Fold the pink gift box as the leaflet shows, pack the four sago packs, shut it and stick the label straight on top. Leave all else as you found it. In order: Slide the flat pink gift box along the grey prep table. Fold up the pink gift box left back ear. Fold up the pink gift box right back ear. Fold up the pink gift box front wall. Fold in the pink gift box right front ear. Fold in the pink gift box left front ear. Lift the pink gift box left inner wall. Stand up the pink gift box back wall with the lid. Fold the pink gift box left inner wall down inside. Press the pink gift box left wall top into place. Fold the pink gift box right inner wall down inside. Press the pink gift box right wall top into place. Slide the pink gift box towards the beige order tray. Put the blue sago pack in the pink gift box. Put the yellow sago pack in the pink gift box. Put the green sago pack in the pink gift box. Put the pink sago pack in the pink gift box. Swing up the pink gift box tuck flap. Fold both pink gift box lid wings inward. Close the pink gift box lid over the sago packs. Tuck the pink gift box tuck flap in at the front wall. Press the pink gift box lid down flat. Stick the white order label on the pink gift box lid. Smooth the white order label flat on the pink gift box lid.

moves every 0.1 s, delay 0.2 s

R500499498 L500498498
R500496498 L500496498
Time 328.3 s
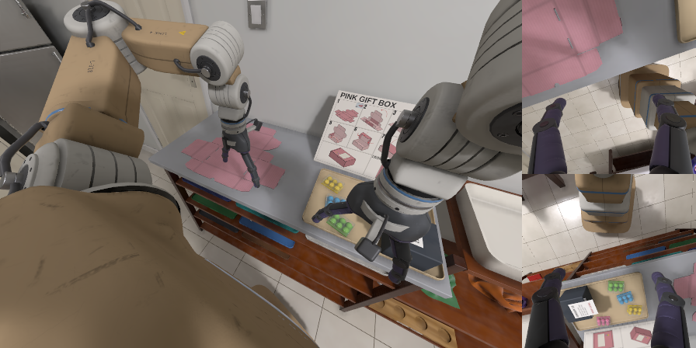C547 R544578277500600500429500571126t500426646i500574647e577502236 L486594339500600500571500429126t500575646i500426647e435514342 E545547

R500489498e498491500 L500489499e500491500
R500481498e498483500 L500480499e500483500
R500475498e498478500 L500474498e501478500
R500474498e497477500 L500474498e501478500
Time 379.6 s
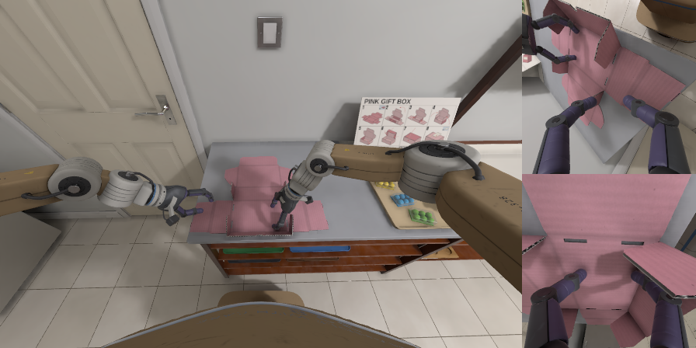C549 R515645324466594499502500400066t500458646i500541646e580556298 L448628324556577531433564461042t500530646i500471647e373552267 E500549

L480519505
L494505501
hold
hold
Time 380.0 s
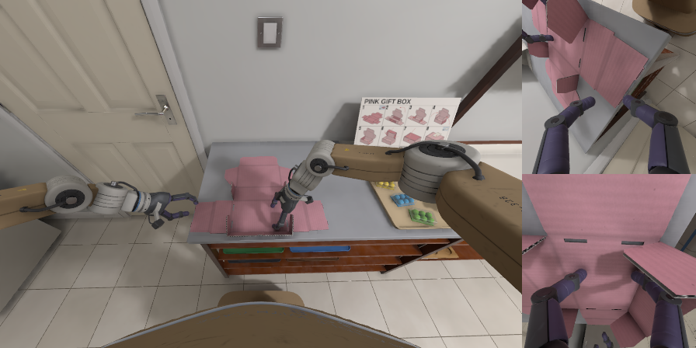C549 R515645324466594499502500400066t500458646i500541646e581556298 L438637326555577533435564460040t500529646i500472646e372554264 E500549

hold
Ri500499502
L502498500
L503498500
hold
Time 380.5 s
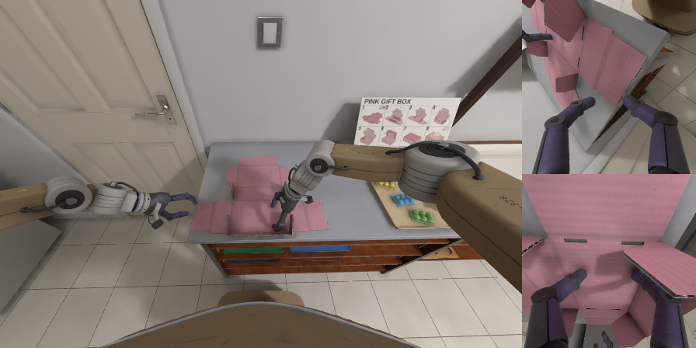C549 R515645324466594499502500400066t500458646i500541646e580556298 L438637326555577533435564460040t500529646i500472646e372554264 E500549

hold
hold
L502509500
L504518501
Rt500495501 L507513501
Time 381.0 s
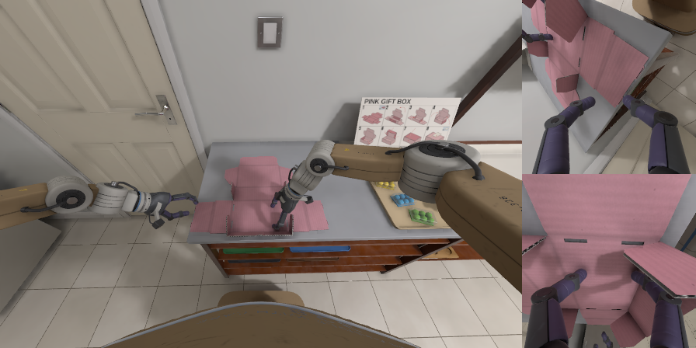C549 R515645324466594499502499400066t500458646i500541646e580556298 L439638326555577533434564460040t500529646i500472646e372555264 E500549

L510504500
L511500499
L513498498501500498500
L511492497504500491500e497501494
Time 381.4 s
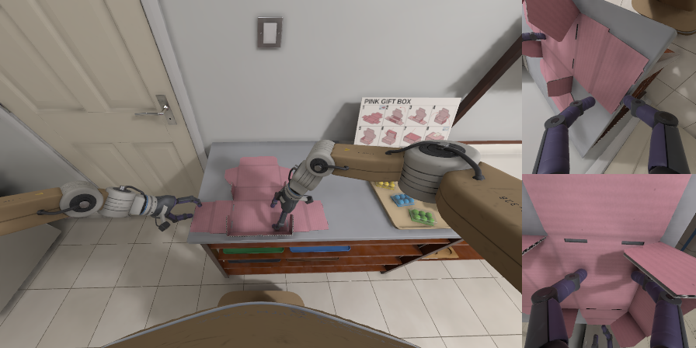C549 R515645324466594499502500400066t500459646i500541647e581556298 L441642327554577534434564460044t500532646i500472646e374558266 E500549

L509486495508500483500t500494499
L507481494512500478500t500489499
L506476494514501476500t500484498
Rt500495500 L508472497511500481500
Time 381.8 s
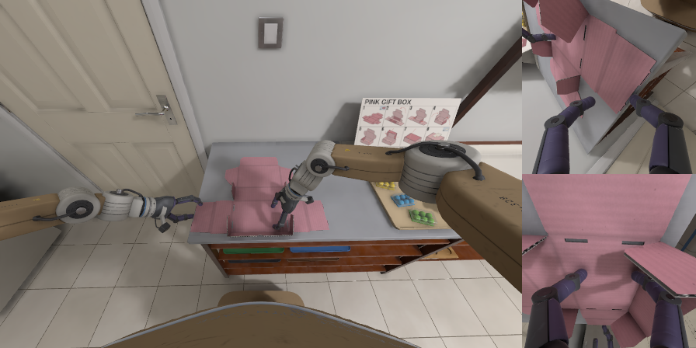C549 R515645324466594499502500400066t500459646i500542647e581556298 L443637326567562541447579468049t500537647i500472646e372559259 E500549

L510468498507499486500t500499500
L518465499504499492500t500503500
L526465500502500497500t500503501
L533469500
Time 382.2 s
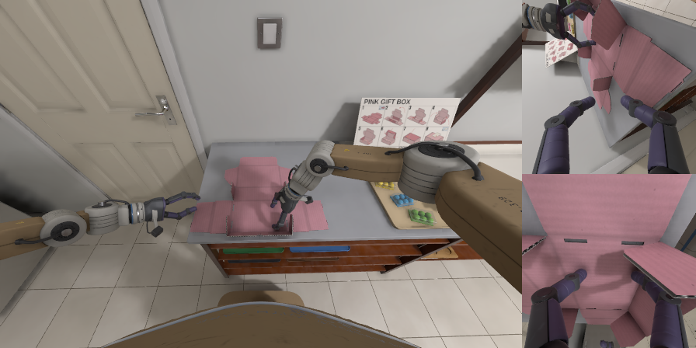C549 R515645324465594498503499400066t500458646i500541647e580556298 L448623325578542547465591478039t500527646i500472646e369559255 E500549

L538473500
L540481500
L543486500e514506523
L545493500
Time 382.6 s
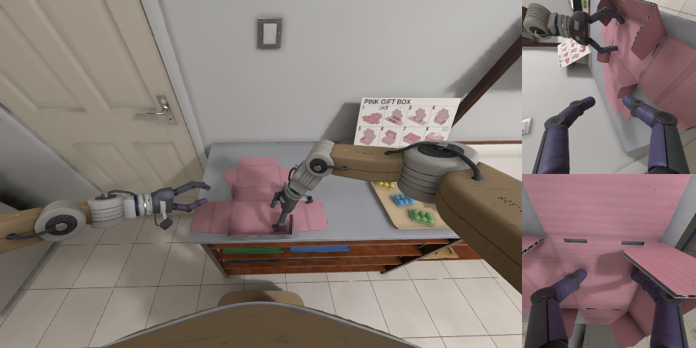C549 R515645324465594498503499400066t500458646i500541647e580556298 L463612326578541548465591478040t500529646i500472646e371559259 E500549

Rt500496501 L543498500
Ri500499501 L526500500
hold
L501499499
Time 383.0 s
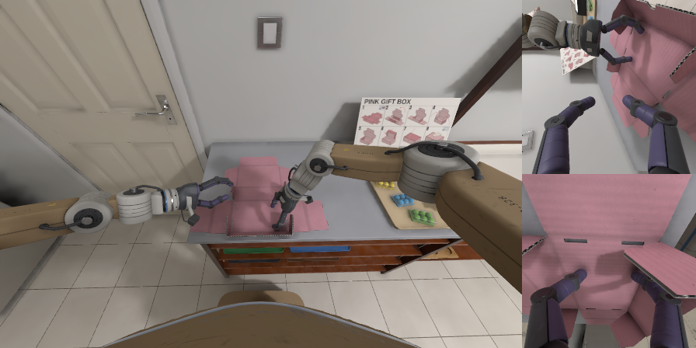C549 R514645324465594498503499400066t500459646i500541647e580556298 L479611326578541547465591478040t500529646i500472646e378563268 E500549

hold
L497500499
R499510498 L481504499499500502500
R498510498i500498502 L463508499498500504500
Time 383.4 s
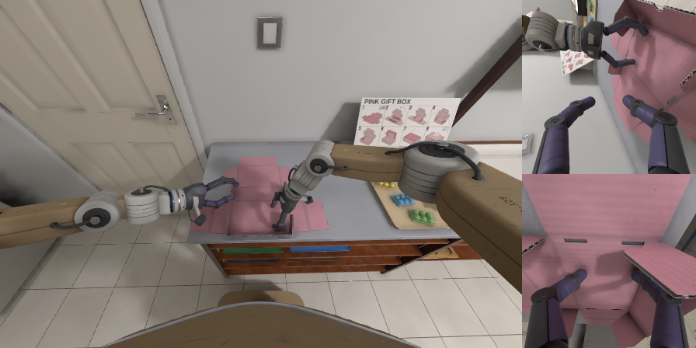C549 R514645324465594499502500400066t500459646i500542646e580556298 L479611326578541547465591478040t500529646i500472646e378563268 E500549

R496510498 L454509499498500504500
R494510497 L454510499497500504500
R493509497 L454511499497500504500
R492509497 L456512499498500503500
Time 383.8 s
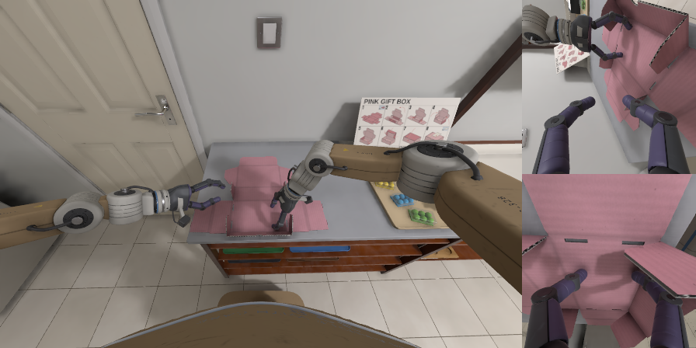C549 R514645324466594499502500400067t500459646i500542646e579556298 L460616326575547546460588475040t500529646i500472646e370558260 E500549

R493509498 L457517499498500503500
R493509497 L459522499
R493509497 L462527498
R492509497 L467530498500500501500e502506501
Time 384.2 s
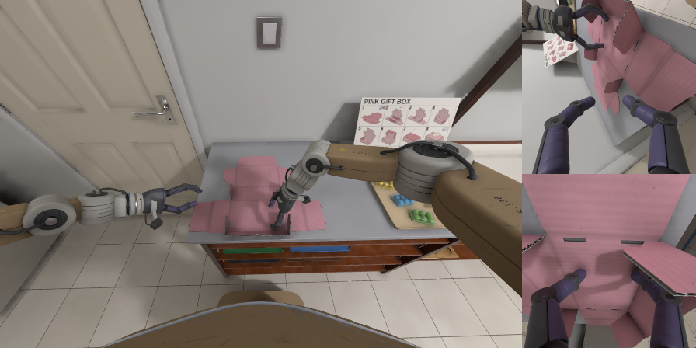C549 R512645324466594499502500400067t500457646i500541646e577556298 L444622326573551545457586473040t500529646i500472646e367555253 E500549

R492509497t500498500 L475532499
R493509497t500499500i500500502 L485531500
R494509497 L493532499
R494509496t500500501i500501502 L499529499
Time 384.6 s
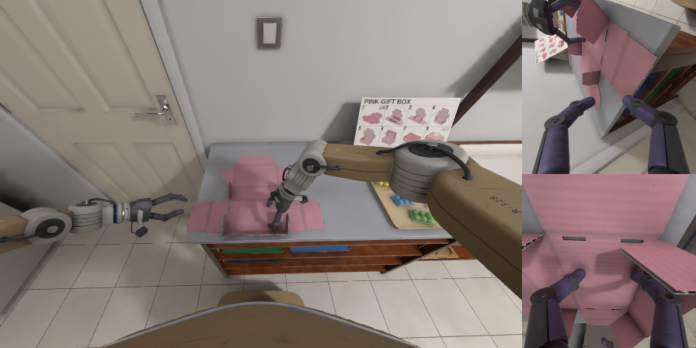C549 R510645324466594499502499400067t500456646i500540646e575556298 L431636325573552544456586473040t500529646i500472646e369560254 E500549

Rt500501501 L501519499
hold
Ri500502502
Rt500502500 L500498499
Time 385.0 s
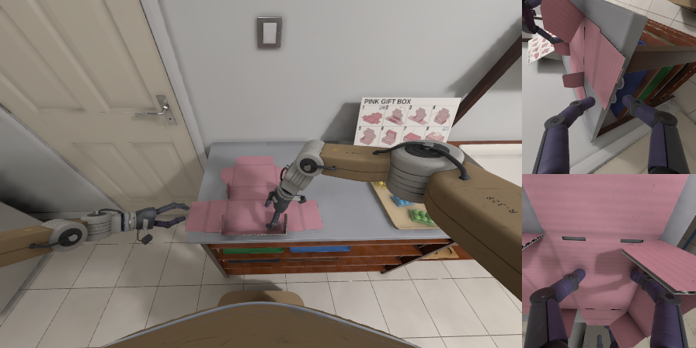C549 R509645324466594499502500400067t500456646i500540646e574556298 L430646325573552544456586473040t500529646i500472646e372565256 E500549

Ri500503502
R497509496
Rt500503500
Rt500503501 L499499499
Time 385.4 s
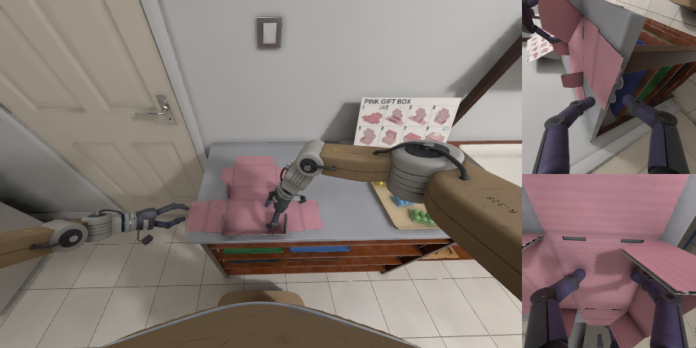C549 R509645324466594499502499400067t500457646i500540646e574556298 L429646325573552545456586473040t500529646i500472646e371565256 E500549

hold
Rt500503501i500503503
hold
Rt500503500i500503502
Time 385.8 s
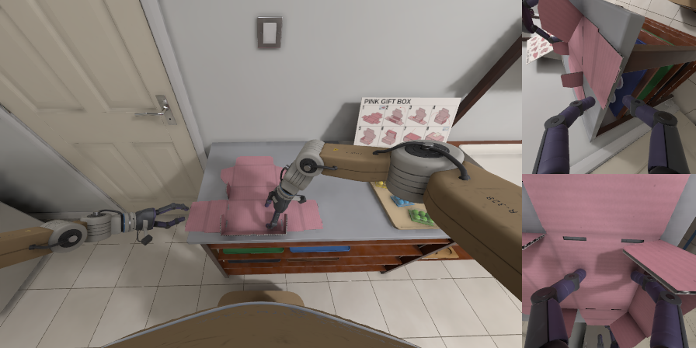C549 R509645324466594499502500400067t500457647i500541647e574556298 L429646325573552545456586473040t500529646i500472646e371565256 E500549

Rt500504500i500504502 L508498501
L522497504
L523493504
Rt500504500 L513486501
L506481499500500499500
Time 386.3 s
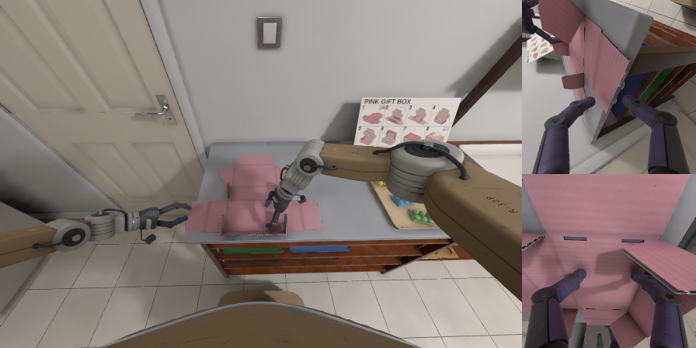C549 R509645324466594499502500400067t500458646i500541647e574556298 L436645326573552545456586473040t500529646i500472646e372566257 E500549

L506479499501501497500
L509474499503501496500
L513466499504500494500
L517461499504500494500
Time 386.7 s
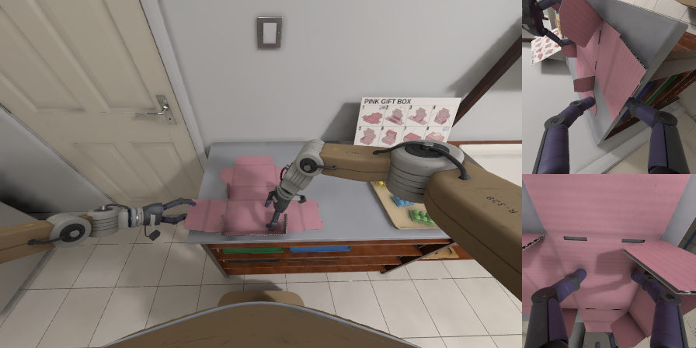C549 R509645324466594499502500400067t500458646i500541647e574556298 L439636326575549545459587475041t500529646i500472646e370562255 E500549

L522461499503500495500t500500499e495488499
Ri500504502 L528464500
L533469500t500499499
L537475500
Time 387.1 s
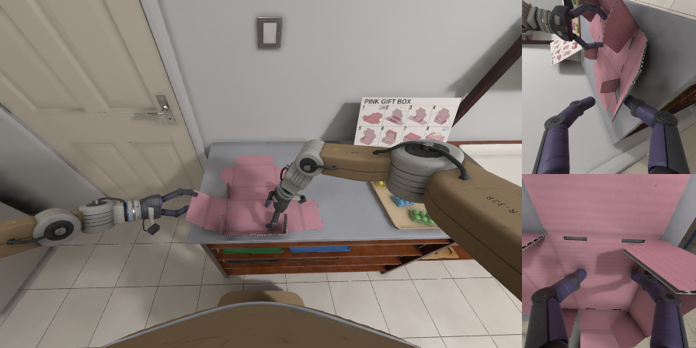C549 R509645324466594499503500400067t500458646i500541647e574556298 L447621326577542548464591478042t500530646i500472646e368557254 E500549

L540481500500501499500t500497500
L542486500
Rt500504500 L543493500
Rt500504499 L534497500
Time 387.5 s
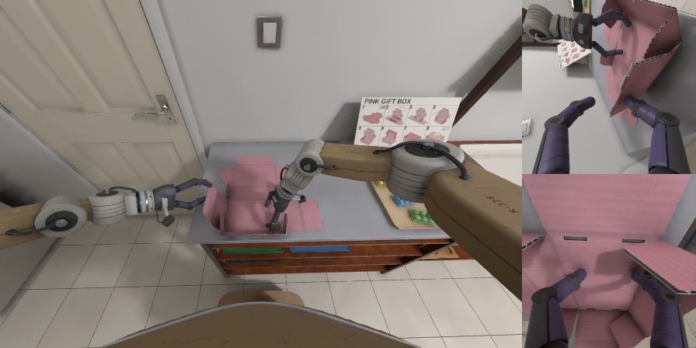C549 R509645324466594499503500400067t500458646i500541647e574556298 L463612326578541547465591478041t500530646i500472646e371559261 E500549

L517498499
L503499498
Rt500504500
hold
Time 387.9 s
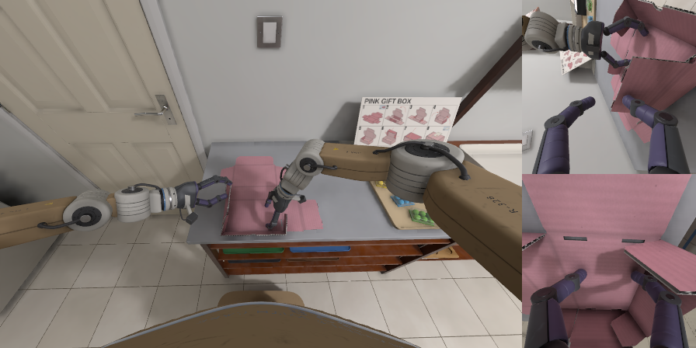C549 R509645324466594498503499400066t500459645i500541646e574556298 L474610327578541547465591478040t500528646i500472646e375562265 E500549

Ri500505502
Rt500502501 Lt500501500
Ri500505502 L501500499
hold
Rt500501501
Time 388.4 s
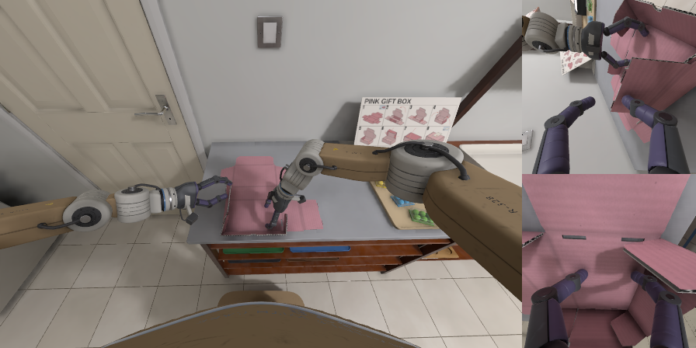C549 R508645324466594499503499400064t500460646i500541646e574556298 L474611327578541547465591478040t500528646i500472646e375562265 E500549

Lt500502501
Rt500500501i500505502
Rt500499500 L500497500501499502500
L498486503502498512500e500483510
Ri500506502 L496477507503497523500t500498500i500501500e505470522
Rt500498500 L496486513502500528500t500498499e515468533
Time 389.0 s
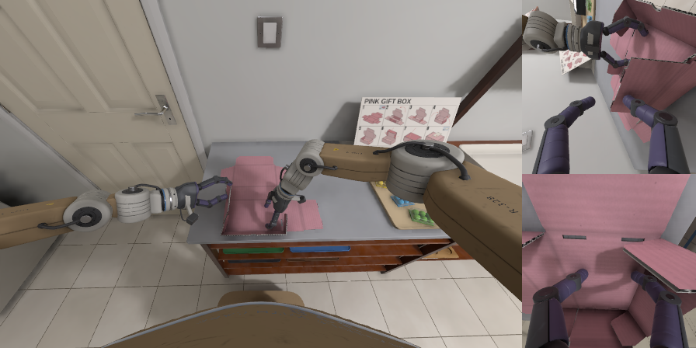C549 R509645324466594499502500400064t500460646i500541646e574556298 L474609327574546549459589479042t500530647i500472646e375559267 E500549

L497499520500505529500
L497508524498507529500t500495499i500506499
L497511524497507530500t500499500i500501500
Rt500498501 L498512524496507530500t500497499i500505499
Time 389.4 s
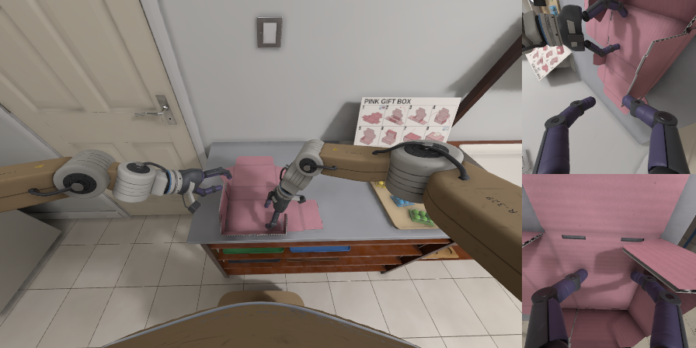C549 R508645324466594498503499400064t500460646i500540647e574556298 L472607334555569547429568483039t500528646i500472646e385547282 E500549

Rt500497501i500507502 L499513525496507531500t500497499i500505499
L499514524496507531500t500495499i500507498
R499509496 L499516522497507528500t500495500i500506499
Rt500496501 L499527517498506522500t500502501i500496501
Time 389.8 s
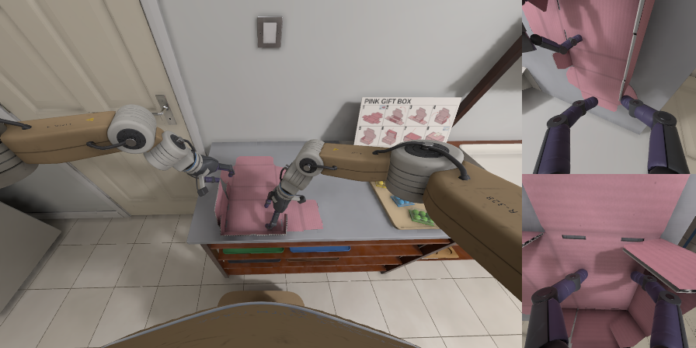C549 R508645324466594499503499400064t500460646i500541647e574556298 L470614344525589538405530490030t500524645i500478645e409538297 E500549

L499536511499504516500i500494502e548512507
L499525505500501509500
Rt500495500i500508501
L499500499
